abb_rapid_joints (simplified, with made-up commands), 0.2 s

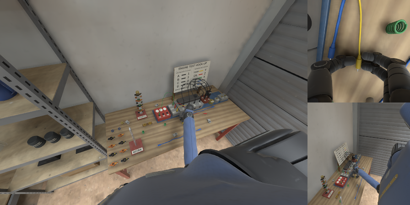R joints 2 2 28 93 8 -96 127, 574 -539 -6, 0 -1 -100, -96 -28 0, 13, tips 0 -19 158, 15 16 160, -15 17 160. Torso joints 926. Base. Camera 128 -32 1011, 62 -21 -75, -33 -94 0
MoveAbsJ [2.0,2.4,28.4,93.1,8.2,-95.7,127.1], v10, fine, tool0;
g_MoveTo 13.2;
Set_thumb [0.0,-19.0,158.3];
Set_index [15.2,16.5,159.8];
Set_middle [-15.2,17.0,159.6];
Set_torso [925.7];
Set_base [0.0,0.0,0.0];

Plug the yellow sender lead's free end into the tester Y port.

MoveAbsJ [2.0,2.4,28.6,93.0,7.9,-95.7,126.7], v10, fine, tool0;
g_MoveTo 6.6;
Set_thumb [0.0,-16.0,158.3];
Set_index [15.2,11.5,159.8];
Set_middle [-15.2,13.4,159.7];
